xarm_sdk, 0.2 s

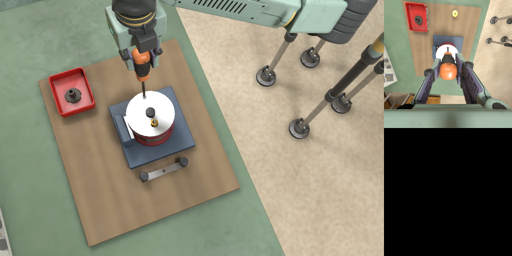R 812 30 1075, 1 0 -100, -100 5 -1, 31. Base. Camera 941 377 1752, -21 -25 -95, -88 48 7
arm.set_servo_cartesian([812.2, 30.4, 1074.7, -179.6, 0.0, -92.8])
arm.set_gripper_position(220)
base.move(0.0, 0.0, 0.0)

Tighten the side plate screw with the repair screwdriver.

arm.set_servo_cartesian([810.8, 31.8, 1071.7, -179.6, 0.0, -122.3])
arm.set_gripper_position(2)
base.move(0.1, 0.2, 0.0)
